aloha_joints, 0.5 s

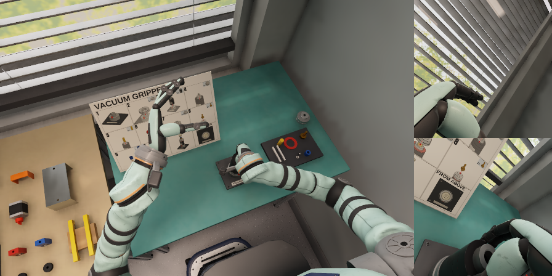R joints 32 25 -45 111 54 -134 129, 437 -121 118, 0 2 -100, 88 -47 -1, 49, tips 15 7 105, 19 68 106, 4 69 105. L joints 38 25 -11 129 49 -49 107, 448 47 539, 15 -98 12, -93 -19 -31, 81, tips 13 10 103, 18 -89 104, 3 -89 105. Torso joints 376. Base. Camera 182 134 953, 40 -19 -90, -35 -93 4
[0.658, 0.433, -0.183, 2.247, 0.850, -0.852, 1.865, 1.00, 0.013, 0.010, 0.103, 0.018, -0.089, 0.104, 0.003, -0.089, 0.105, 0.564, 0.436, -0.783, 1.938, 0.939, -2.333, 2.253, 0.61, 0.015, 0.007, 0.105, 0.019, 0.068, 0.106, 0.004, 0.069, 0.105, 0.376, 0.000, 0.000, 0.000]

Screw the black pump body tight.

[0.661, 0.428, -0.186, 2.251, 0.845, -0.860, 1.870, 1.00, 0.013, 0.010, 0.103, 0.018, -0.089, 0.104, 0.003, -0.089, 0.105, 0.432, -0.145, -0.364, 1.662, 0.580, -2.845, 2.671, 0.43, 0.010, 0.022, 0.103, 0.017, 0.058, 0.105, 0.004, 0.064, 0.104, 0.376, 0.000, 0.000, 0.000]
